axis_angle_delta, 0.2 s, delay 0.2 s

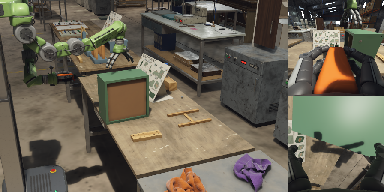R 652 -108 337, 0 1 -100, -89 -45 0, 126, tips 18 -98 130, 18 98 132, -18 96 132, -18 -98 132. L 328 -38 269, 99 9 -5, 9 -100 -2, 34, tips 18 26 146, 18 -24 146, -18 -25 146, -18 26 146. Base. Camera 116 -2129 988, 30 87 -39, 94 -33 0

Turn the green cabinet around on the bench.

right position: -0.1 -1.7 -0.3; rotation: 0.00 0.00 -1.00 23.5; thumb: 0.0 0.1 0.0; index: 0.0 0.1 -0.1; middle: 0.0 0.1 -0.1; ring: 0.0 0.0 0.0
left position: 0.0 0.0 0.0; rotation: -0.61 0.80 0.01 0.1; gripper: 1.9; thumb: -0.1 -3.1 -1.4; index: 0.1 4.2 -2.2; middle: 0.1 4.3 -2.3; ring: 0.1 -4.4 -2.5
base: 0.0 0.0 0.0
